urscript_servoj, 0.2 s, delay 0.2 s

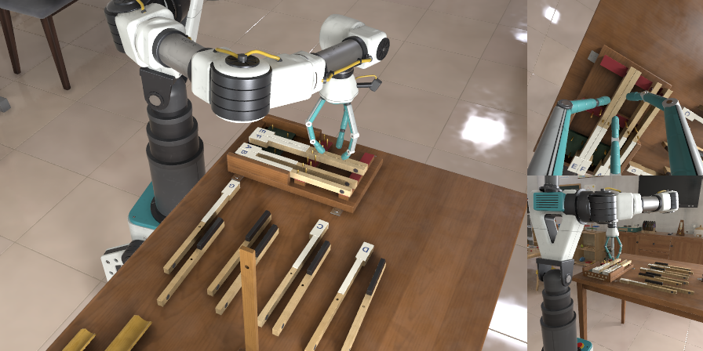R joints 106 38 -104 108 -89 82 -11, 486 -93 814, 3 -4 -100, -17 -99 4, 41, tips 0 -18 200, 27 15 200, -27 16 199. Torso joints 244. Base. Camera 728 -1265 1764, -26 71 -66, 94 33 -2
servoj([1.8531, 0.6691, -1.8118, 1.8911, -1.5539, 1.4238, -0.1936])
rq_move(195)
set_thumb([0.000, -0.018, 0.200])
set_index([0.027, 0.015, 0.200])
set_middle([-0.027, 0.016, 0.199])
set_torso([0.244])
set_base([0.000, 0.000, 0.0000])

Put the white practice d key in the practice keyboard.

servoj([1.8918, 0.8166, -1.7931, 1.8922, -1.5217, 1.4681, -0.1264])
rq_move(196)
set_thumb([0.000, -0.018, 0.199])
set_index([0.028, 0.016, 0.200])
